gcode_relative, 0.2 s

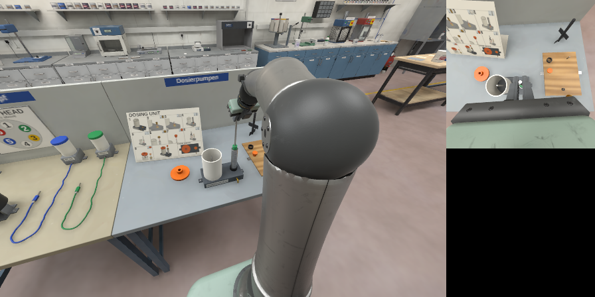R 572 -109 1214, 55 3 -84, 5 -100 0, 7. Base. Head -17 41. Camera 13 125 1570, 72 -22 -66, -30 -96 0

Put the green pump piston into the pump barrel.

G91 G1 X-0.5 Y0.2 Z-10.3 A0.0 B0.0 C0.0 S0.3
